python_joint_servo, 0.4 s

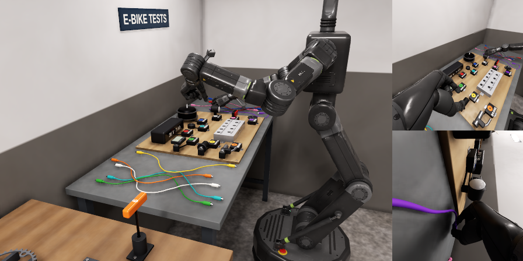R joints 39 40 -51 58 120 -19 -135, 638 -326 841, 79 -20 -58, 25 97 2, 1, tips 15 35 124, 16 57 126, 6 45 62, -10 42 56, -22 42 50. L joints 41 62 -15 76 107 -92 -14, 439 400 1112, -29 -49 -82, -87 50 1, 10, tips 15 -29 125, 15 -64 126, 6 -44 74, -10 -40 66, -21 -39 60. Torso joints 387. Base. Camera 21 1519 1421, 35 -87 -35, -93 -36 -2
right.servo_j([0.672, 0.698, -0.889, 1.004, 2.089, -0.332, -2.364])
right.gripper.move(0.001)
right.move_thumb(0.015, 0.035, 0.124)
right.move_index(0.016, 0.057, 0.126)
right.move_middle(0.006, 0.045, 0.062)
right.move_ring(-0.010, 0.042, 0.056)
right.move_little(-0.022, 0.042, 0.050)
left.servo_j([0.720, 1.087, -0.259, 1.331, 1.867, -1.610, -0.237])
left.gripper.move(0.010)
left.move_thumb(0.015, -0.029, 0.125)
left.move_index(0.015, -0.064, 0.126)
left.move_middle(0.006, -0.044, 0.074)
left.move_ring(-0.010, -0.040, 0.066)
left.move_little(-0.021, -0.039, 0.060)
torso.move(0.387)
base.move(0.000, 0.000, 0.000)

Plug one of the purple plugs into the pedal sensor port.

right.servo_j([1.052, 0.922, -1.385, 1.282, 1.845, -0.200, -1.682])
right.gripper.move(0.000)
right.move_thumb(0.017, 0.050, 0.119)
right.move_index(0.018, 0.043, 0.121)
right.move_ring(-0.010, 0.043, 0.055)
right.move_little(-0.022, 0.042, 0.051)
left.servo_j([0.720, 1.088, -0.259, 1.332, 1.868, -1.611, -0.237])
left.move_little(-0.021, -0.039, 0.059)
